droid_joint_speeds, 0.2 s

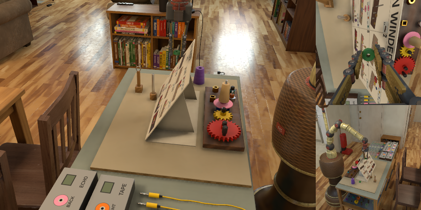R joints 20 12 26 83 1 58 -94, 597 -205 295, 1 1 -100, -96 28 -1, 26. Torso joints 252. Base. Camera 886 885 751, -16 -83 -53, -98 19 0

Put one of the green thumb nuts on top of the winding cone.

[-0.03, -0.66, 0.12, 0.62, -0.01, -0.09, -1.27, 0.85, 0.000, 0.000, 0.000, 0.00]
